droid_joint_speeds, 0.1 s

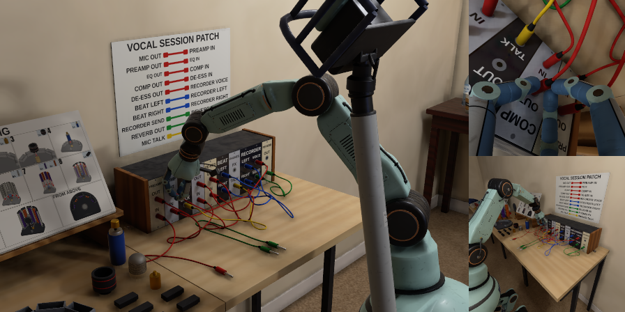R joints -22 23 82 -20 42 -70, 602 195 113, 42 -1 -91, -21 97 -11, 10, tips 0 -17 144, 10 9 145, -4 8 143. Torso joints 131. Base. Camera -597 1187 782, 65 -68 -33, -72 -69 0

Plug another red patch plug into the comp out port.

[0.00, 0.09, -0.46, 0.45, 0.80, -0.02, 0.94, 0.000, 0.027, 0.001, 0.014, -0.002, -0.005, -0.023, -0.001, 0.005, 0.000, 0.000, 0.000, 0.00]
